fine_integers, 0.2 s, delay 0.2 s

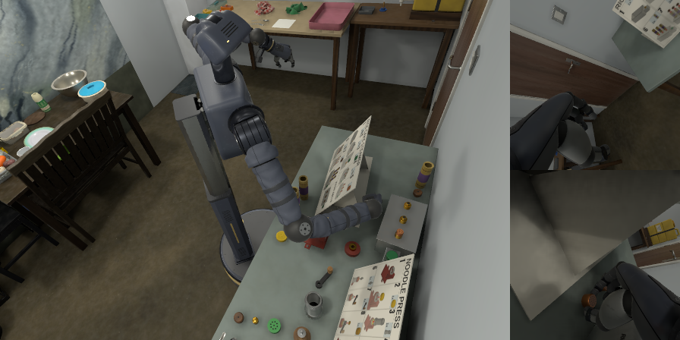R 497 -339 818, 34 -10 -93, 30 96 0, 10, tips 15 28 124, 16 63 125, 6 43 71, -10 40 63, -21 39 57. L 399 399 1172, 22 36 -91, -85 53 0, 32, tips 15 -15 124, 15 -79 126, 6 -43 74, -10 -41 66, -22 -39 59. Base. Camera -28 -922 1963, 8 67 -74, 95 -28 -15
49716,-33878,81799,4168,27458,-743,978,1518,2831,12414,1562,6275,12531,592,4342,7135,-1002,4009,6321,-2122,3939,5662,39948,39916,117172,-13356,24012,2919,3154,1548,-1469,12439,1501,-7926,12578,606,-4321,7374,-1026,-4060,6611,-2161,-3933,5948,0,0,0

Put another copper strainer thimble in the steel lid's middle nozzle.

49683,-33986,83549,4229,27449,-753,0,1596,3562,12250,1647,5614,12352,595,4354,6706,-999,4007,5972,-2094,3990,5392,39938,39914,117179,-13355,24011,2918,3145,1580,-1456,12441,1505,-7921,12577,608,-4332,7331,-1028,-4061,6621,-2154,-3945,5969,-1,0,5
